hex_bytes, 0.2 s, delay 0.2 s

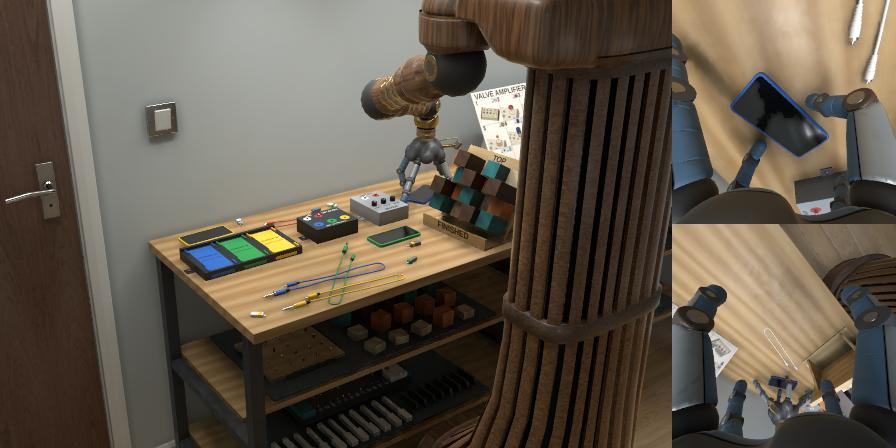R 672 655 2333, 0 100 0, -83 0 -55, 195, tips 0 -110 179, 109 0 179, 0 109 179, -109 0 179. L 273 920 2417, 0 100 0, 86 0 -51, 89, tips 0 54 179, 146 0 157, 0 -54 179, -146 0 157. Base. Camera 938, 0 39 92, 100 1 0

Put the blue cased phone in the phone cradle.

8008008008008008000008008008008008008008008008008008008007FB805809800800800AB6800795800800800800800864800800800800800800800
